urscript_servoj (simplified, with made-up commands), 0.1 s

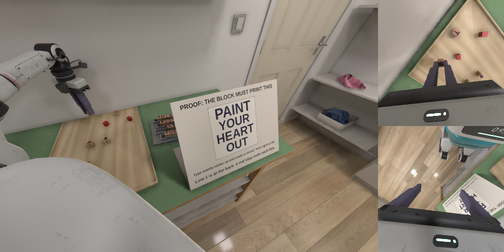R joints 155 31 -114 94 -36 101 -123, 343 -146 377, 0 0 -100, 0 100 0, 128. L joints 102 90 -95 53 -95 95 -19, 295 751 84, 1 1 -100, 31 -95 -1, 19. Torso joints 289. Base. Head 34 43. Camera 139 46 464, 61 41 -68, 56 -83 0
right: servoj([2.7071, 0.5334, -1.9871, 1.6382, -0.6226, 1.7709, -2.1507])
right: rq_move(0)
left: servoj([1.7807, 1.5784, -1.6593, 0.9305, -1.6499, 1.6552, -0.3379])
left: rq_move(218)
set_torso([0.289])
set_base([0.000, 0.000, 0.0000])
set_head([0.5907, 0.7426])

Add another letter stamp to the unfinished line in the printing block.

left: servoj([1.7716, 1.6181, -1.6300, 1.1630, -1.6329, 1.6845, -0.2842])
left: rq_move(255)
set_base([0.000, 0.000, -0.0002])
set_head([0.5879, 0.7420])
